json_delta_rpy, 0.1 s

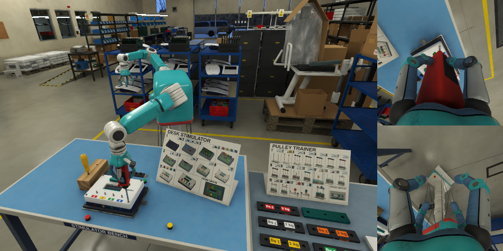R 359 -360 322, -1 0 -100, -100 -1 1, 72, tips 0 -43 123, 43 0 123, 0 43 123, -43 0 123. L 268 723 218, 2 0 -100, 7 100 0, 35, tips 0 24 121, 24 0 121, 0 -24 121, -24 0 122. Base. Camera 82 1439 800, -12 -88 -45, -99 15 -2

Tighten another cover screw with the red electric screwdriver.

{"left": {"position": {"x": -0.1, "y": 0.1, "z": 3.1}, "grip": 0.16, "middle": {"middle_x": 0.0, "middle_y": 0.0, "middle_z": 1.0}}}
